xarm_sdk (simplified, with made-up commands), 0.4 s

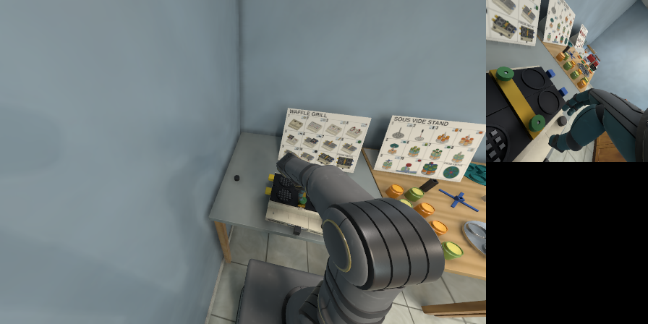R 402 0 152, -2 -4 -100, 12 -99 3, 46, tips 12 10 104, 20 68 106, 5 69 105. Base. Camera 19 176 694, 69 15 -71, 21 -98 0
arm.set_servo_cartesian([402.4, -0.1, 152.2, 178.1, 1.3, 6.9])
arm.set_gripper_position(484)
arm.move_thumb(12.2, 10.0, 104.3)
arm.move_index(19.9, 67.9, 105.7)
arm.move_middle(5.2, 69.0, 105.0)
base.move(0.0, 0.0, 0.0)

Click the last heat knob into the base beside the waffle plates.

arm.set_servo_cartesian([448.1, 99.6, 153.3, 178.7, 0.7, 34.4])
arm.set_gripper_position(483)
arm.move_thumb(12.3, 9.9, 104.3)
arm.move_index(19.8, 68.1, 105.7)
arm.move_middle(5.1, 69.1, 105.1)
base.move(0.2, 0.0, 0.0)
